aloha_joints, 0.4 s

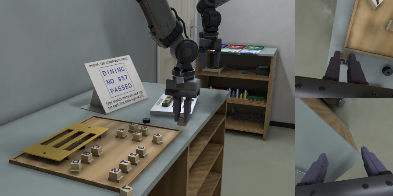R joints 33 70 -72 127 -69 -35 -7, 249 -309 113, 0 0 -100, -59 -81 0, 74. L joints 59 57 -123 125 -43 -44 56, 185 255 48, 0 0 -100, 100 4 0, 20. Torso joints 578. Base. Camera -116 1145 382, 41 -87 -28, -91 -42 -1
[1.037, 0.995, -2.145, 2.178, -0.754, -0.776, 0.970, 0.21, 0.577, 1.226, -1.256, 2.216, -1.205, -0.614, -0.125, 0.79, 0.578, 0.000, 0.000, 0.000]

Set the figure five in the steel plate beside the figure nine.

[1.114, 0.776, -2.060, 2.239, -1.065, -0.785, 1.429, 0.11, 0.576, 1.227, -1.257, 2.215, -1.203, -0.615, -0.126, 0.79, 0.579, 0.000, 0.000, 0.000]
